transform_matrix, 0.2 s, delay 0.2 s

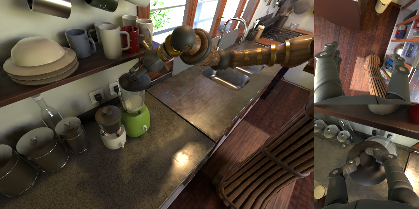R 575 -708 388, 36 -60 -71, -89 -46 -6, 32, tips 0 -23 144, 23 6 146, 0 26 146, -23 77 145. L 424 369 443, 34 0 -94, 18 -98 7, 126, tips 0 76 145, 23 -74 147, 0 -74 147, -23 -74 147. Camera 869 -297 716, -52 -49 -70, -73 69 5
right matrix: 0.286 -0.888 0.361 0.575 -0.655 -0.456 -0.603 -0.708 0.700 -0.063 -0.712 0.388; gripper: 0.032; thumb: 0.000 -0.023 0.144; index: 0.023 0.006 0.146; middle: 0.000 0.026 0.146; ring: -0.023 0.077 0.145
left matrix: 0.921 0.184 0.342 0.424 0.195 -0.981 0.002 0.369 0.336 0.065 -0.940 0.443; gripper: 0.126; thumb: 0.000 0.076 0.145; index: 0.023 -0.074 0.147; middle: 0.000 -0.074 0.147; ring: -0.023 -0.074 0.147

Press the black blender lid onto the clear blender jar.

right matrix: 0.230 -0.923 0.308 0.560 -0.674 -0.380 -0.634 -0.753 0.702 -0.061 -0.710 0.384; gripper: 0.017; thumb: 0.000 0.001 0.134; index: 0.023 -0.012 0.136; middle: 0.000 0.001 0.137
left matrix: 0.921 0.184 0.343 0.424 0.195 -0.981 0.002 0.369 0.337 0.065 -0.939 0.443
